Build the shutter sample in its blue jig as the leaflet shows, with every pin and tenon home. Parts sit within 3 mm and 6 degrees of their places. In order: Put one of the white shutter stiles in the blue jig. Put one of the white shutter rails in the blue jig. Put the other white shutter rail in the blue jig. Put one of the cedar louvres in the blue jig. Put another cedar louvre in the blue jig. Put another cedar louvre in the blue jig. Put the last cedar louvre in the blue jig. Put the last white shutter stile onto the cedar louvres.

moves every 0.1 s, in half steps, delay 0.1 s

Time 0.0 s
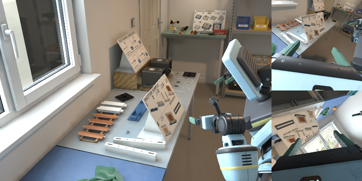C524 R617658616416536459525458413110e699707647 L563643491483540590598500519110e582682395

hold
R500494500 L500494500
R502482499e511478500 L502482499e507478495
R502468499e519460498 L502468499e510462493
R502456499501500502500e520448500 L502454499501500502500e513448490
R500448500e516440506 L500448500e516436486
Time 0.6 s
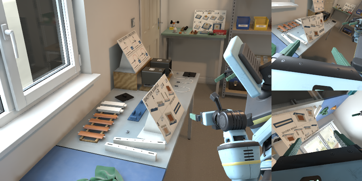C524 R617651616416535459526459413110e702698648 L564636491483539590598500519110e584674393

R500452500e511444506 L500452500e513442490
R500460500e509454500 L500460500e508454494
R500460500e508456499 L500462500e508454494
R500458500e506454499 L500460500e508454494
R500460500e507454501 L500458500e507452495
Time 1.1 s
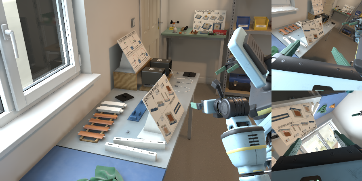C524 R617639616416535459526459412110e704684648 L564624491483539590598500519110e587659391

R498464501e509456500 L498462501e508454494
R498470501e508462499 L498468501e507462497
R498478501499500498500e507472495 L498478501e503476501
Re506486493 L498494501499500498500
L498502501
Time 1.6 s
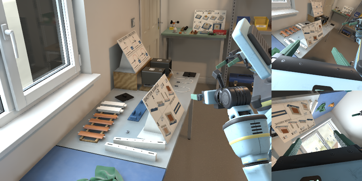C524 R617632616416536459525458413110e706675647 L564617491483539590598500519110e588650390

hold
hold
hold
E499503
E495521
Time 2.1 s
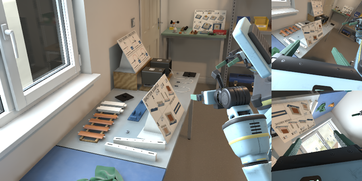C524 R617632616416536459525458413110e707675647 L563617491483540590598499519110e588650390

E488549
E482574
E480582
E484567
hold
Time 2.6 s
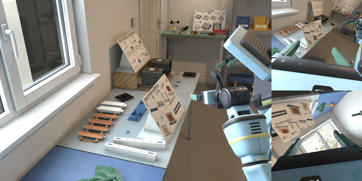C524 R617632616416536459525458413110e707675647 L563617491483540590598499519110e588650390

hold
hold
hold
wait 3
B501499500
B507497501
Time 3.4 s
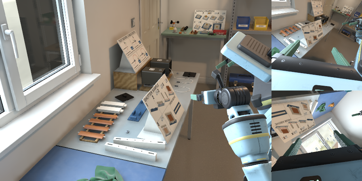C524 R617632616416536459525458413110e706675648 L563617491483540590598499519110e588650390

B515494502
B523490502
B530486503
B537483504
B544481505
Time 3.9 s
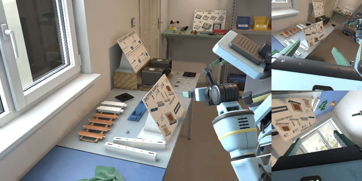C524 R606632626417536458526459413110e695675659 L554617501482540590598500520110e579650401

B549479506
B554476506
B558474506
B561473507
B562473507
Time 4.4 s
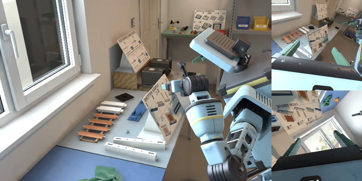C524 R578632652418536456528458414110e669675684 L529617526479540589597500523110e559650423

L497500499 B562473507
B563473507
B561473507
B558474507
B555476506
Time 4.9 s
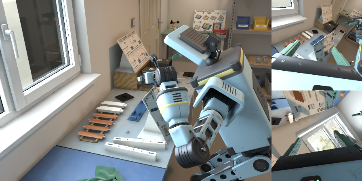C524 R551632675419536454531458414110e639675711 L506617547477540589597499525110e537650447

B550478505
B546480505
B539483505
B533485504
B525489503
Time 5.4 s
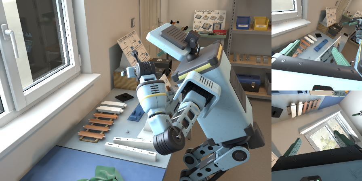C524 R530632692420536452532458415110e618675730 L487617563476540588596499527110e520650464

B517492502
B509496501
hold
hold
R498500495494498496460 L493506499498500496460
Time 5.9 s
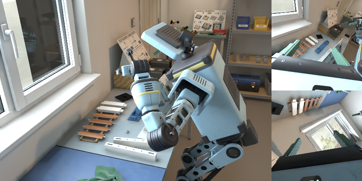C524 R527632695420536452533458415110e613675734 L484617566475540588596499527110e517650467

R489502494486496493460 L482512504498500495460
R479502492476494487463 L473512512502502490460
R472502486465490481500 L468508521510506489460
R465502481456488476500 L467502533523514487464e487498506
R461502478450488472500 L467500548534518487500e454546530
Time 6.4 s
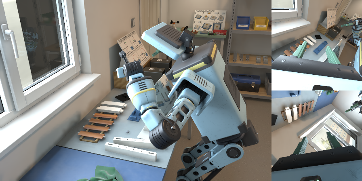C524 R520633691429532437530433432066e612671736 L477619571485535592597488520051e517646467

R460496481445488475500 L465508564543520483500e435586551
R463490486444488479500 L468522574545520479500
R466486489442490483500 L471536577547514478500
R470480492441494485500 L472546574546506477500
R472476495439496486500 L467552563544494476500
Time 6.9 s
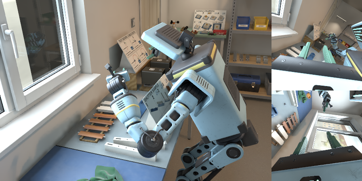C524 R510630687441504420519404481066e604675735 L469625590502494600594466496044e504674484

R471474498439496486500 L461552549538480476500
R471476500440498488500 L453546528532466479500
R471476504440498490500 L447542509526456479500
R474480505449498490500 L453534497519460483500
R477486506459500492500e479534474 L463526491514466487500e494426454
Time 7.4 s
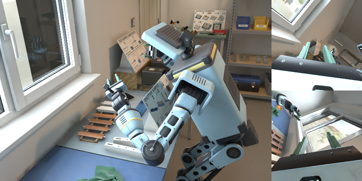C524 R502623688441466426508407536066e597688728 L456637598470469590584447510044e509683486

R477488508464500494500e482532475 L465524485511468491500e485416458
R472488511459502492500e479532474 L457536478509460485500e487434475
R460484514449504488500e475534470 L450552472507454477500e488466492
R448486517441508487500 L450570468499454470500e490484502
R440490518443514486500 L457580469495460465500e491494504
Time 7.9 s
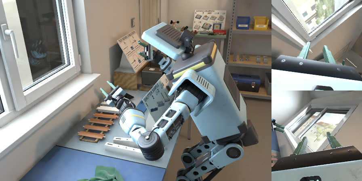C524 R492620691435443449503432573066e590697720 L444649592434472570565432534044e505669481

R436496518449522484500 L470586472488468459500
R432504515454526477500 L481590478481476454500
R434510510464528468500 L492588482471484452500
R443518504474528461500 L502586486468494453500
R455528498484524455500 L511584486464498455500
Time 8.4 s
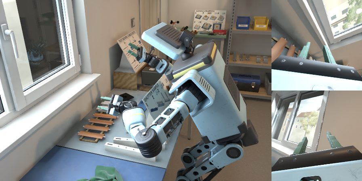C524 R475621694415448490511464593066e583685728 L440673587419517556525424560044e503664481

R469536490489516446500 L519582483460502457500
R484542483492508440500 L526578479459506457500
R499546478493502437500 L531574477458508456500
R513550476491498436500 L539570474458510456500
R524550476489498437500 L544562471459512457500
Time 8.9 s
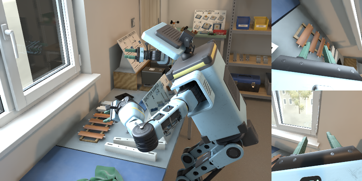C524 R472632689400499499500470596066e580660738 L447695581438566542503448586044e499659482

R533552476491498436500 L548556469460514457500e482482513
R543554474492500435500 L551552468462516456500
R555556475495500436500 L555544466465518452500
R565556475499498439500 L558536467467518451500
R572556476503496439500 L560526468471520452500
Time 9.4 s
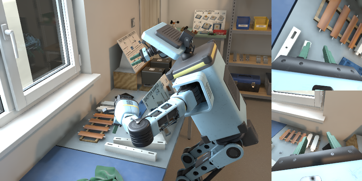C524 R485647683416554498485481597066e575649739 L461708571478596519504481598044e494656486

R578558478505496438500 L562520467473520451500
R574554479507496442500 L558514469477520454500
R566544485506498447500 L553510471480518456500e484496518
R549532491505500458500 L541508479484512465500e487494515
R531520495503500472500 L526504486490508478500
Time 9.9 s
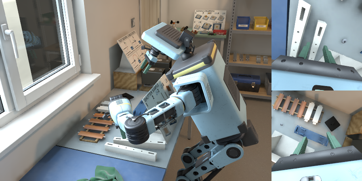C524 R503659678453588500474486596066e567644737 L475712563519598498517498599044e490655491

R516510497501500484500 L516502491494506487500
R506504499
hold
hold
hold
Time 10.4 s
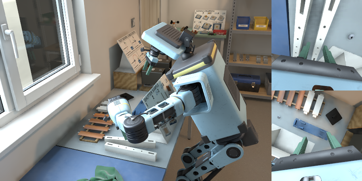C524 R506661678459591500473488596066e566644736 L477712562525597495520500598044e490656492

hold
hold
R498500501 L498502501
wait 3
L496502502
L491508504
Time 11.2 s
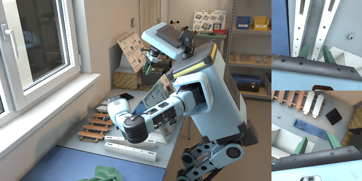C524 R505661678459591500473488596066e566644736 L477713562525597495520500598044e490656492

L481516506
L474520510500498500500
L468526512502498499500
L468532512
L474532510
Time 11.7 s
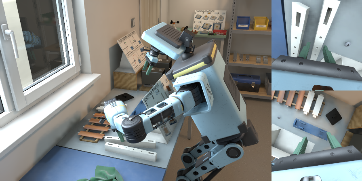C524 R505661678459591500473488596066e566644736 L470719565526597496519499598044e487659497

L481528506501500502500
L489522505
L496516502
hold
L500502500
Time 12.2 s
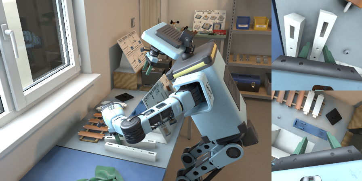C524 R505661678459591500473488596066e566644736 L467724566525597496519499598044e487661499

L500500500500500500472
hold
hold
hold
hold
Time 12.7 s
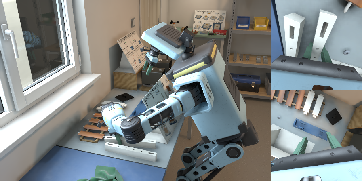C524 R505661678459591500473488596066e566644736 L467724566525597496519499598028e487661499

hold
L495490502
L489478505502498499500
L475462513501494497500
L462448524500486496500e479482527
L455444545501476493500e472480544
L454448563499466489500e468484561
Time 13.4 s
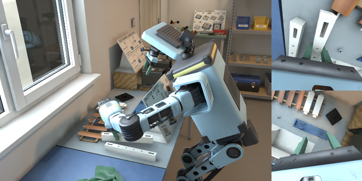C524 R505661678459591500473488596066e566644736 L460715570527596499511498599028e482658505

L467460581499458487500e470492569
R500502500 L483472593499454489500e474498569
L502482600499456492500
L516486603497460493500
R500500500 L530494600498464495500
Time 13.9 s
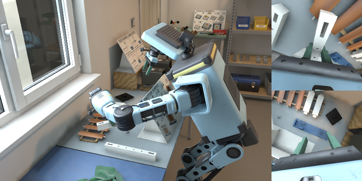C524 R505661678459591500473488596066e566644736 L456706595535593511471500596028e476658524

L540498598498464496500e493506552
L548500595497466497500e495504551
L551500593496468500500e495504553
L553502592496468500500e498506554
L553502588496468502500e500506553
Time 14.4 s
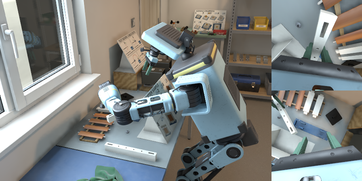C524 R505661678459591500473488596066e566644736 L468706621532593519441504581028e475659539

L558504588497468503500e503506554
L559504585497466503500e504502557
L558502584496460506500
L554506581495456509500
L548508571497460508500
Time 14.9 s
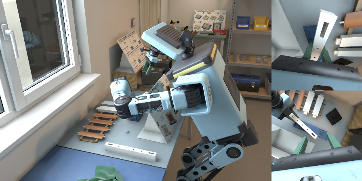C524 R505661678459591500473488596066e566644736 L484708645520595524416504555028e476660556

L539510557499466507500
L526508537500476504500
L516506521499486503500
L506504508
hold
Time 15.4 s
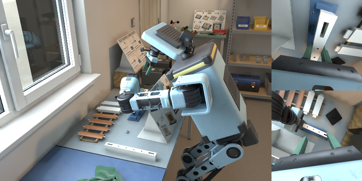C524 R505661678459591500473488596066e566644736 L493710656509596526406500533028e479660565

L499500498502500499500
hold
hold
L500500500
L500504500
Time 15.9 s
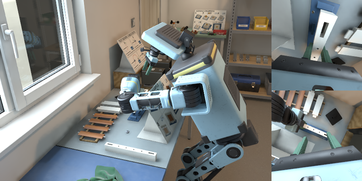C524 R505661678459591500473488596066e566644736 L493710656509596526406500533028e479661565

L500508500498500501500
L502508499496500502500
L502508499
L502508499498498501500
L501510497498498501500
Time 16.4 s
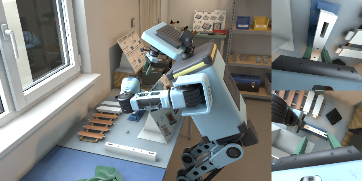C524 R505661678459591500473488596066e566644736 L493713656508597524405500533028e479661566

L502508499498500501500
L502510499
L502510499
L501508502
L500506504
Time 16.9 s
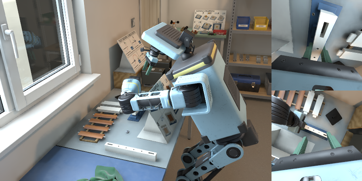C524 R505661678459591500473488596066e566644736 L493716656508597523405500532028e480663566

L502508505
L502508504
L501508502503500501500
L500508500504500500500
L499510498505500498500
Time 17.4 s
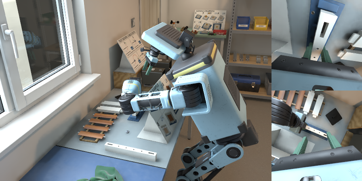C524 R505661678459591500473488596066e566644736 L493718657508597524405499533028e480664566

L499510498e499502492
L500508500504500498500
L498508501
L500510500502500499500
L500510500
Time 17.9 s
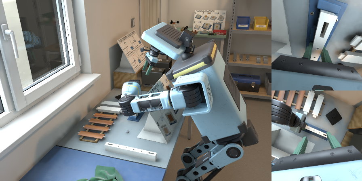C524 R505661678459591500473488596066e566644736 L493721657509596527406500533028e480665565

L499508498
L500504500
L500502500
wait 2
L500502500500500500516
L499502498
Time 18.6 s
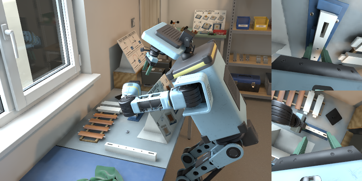C524 R505661678459591500473488596066e566644736 L493722657509596527406500533029e481666565

L499500498
hold
R497504497502494499500 L499490498
R491510495508488499500 L496480495
R482518490517476499500 L491464489504498498500
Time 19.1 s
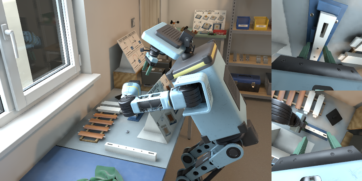C524 R504662677459591501469485594066e565644736 L493720656509596527406500533044e480665564

R474526487523464498500 L485450482506496495500
R467534484527456496500 L471436474513492490500
R461536483531450495500e462502480 L457430469520488486500
R458538480533448496500 L446432463524482480500
R456538481531448497500 L438434460529480476495e491500414
